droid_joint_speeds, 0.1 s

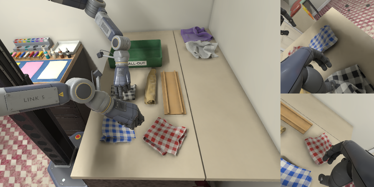R joints 65 75 -114 96 45 -38 53, 512 -251 127, -1 10 -99, 100 6 -1, 32, tips 15 23 125, 24 70 126, 6 70 125, -10 41 66, -22 40 59. L joints 25 58 -100 71 91 -45 -53, 444 -19 51, 0 1 -100, 1 100 1, 32, tips 15 -23 124, 24 -70 125, 6 -70 126, -10 -40 66, -22 -39 60. Torso joints 808. Base. Camera 602 -631 641, -8 71 -70, 100 4 -7

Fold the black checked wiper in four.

[0.00, 0.00, 0.00, 0.00, 0.00, 0.00, 0.00, 0.67, 0.000, 0.000, 0.000, 0.000, 0.000, 0.000, 0.000, 0.000, 0.000, 0.000, 0.000, 0.000, 0.000, 0.000, 0.000, -0.05, -0.08, 0.00, -0.09, -0.03, 0.05, -0.05, 0.67, 0.000, 0.000, 0.000, 0.000, 0.000, 0.000, 0.000, 0.000, 0.000, 0.000, 0.000, 0.000, 0.000, 0.000, 0.000, 0.000, 0.000, 0.000, 0.00]
